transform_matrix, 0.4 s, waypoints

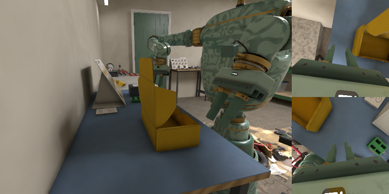R 412 -184 117, 28 19 -94, 59 -81 1, 26. L 502 277 134, 45 -11 -89, -23 -97 0, 34. Base. Camera 793 490 278, -41 -87 -27, -90 43 -1
right matrix: 0.759 0.588 0.279 0.412 0.558 -0.809 0.186 -0.184 0.335 0.014 -0.942 0.117; gripper: 0.026
left matrix: 0.863 -0.232 0.448 0.502 -0.205 -0.973 -0.109 0.277 0.461 0.002 -0.887 0.134; gripper: 0.034
base: 0.000 0.000 0.000

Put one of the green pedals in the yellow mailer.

right matrix: 0.395 0.914 0.098 0.371 0.895 -0.406 0.182 -0.252 0.206 0.016 -0.978 0.116; gripper: 0.061
left matrix: 0.864 -0.232 0.448 0.502 -0.205 -0.973 -0.108 0.277 0.461 0.001 -0.888 0.134
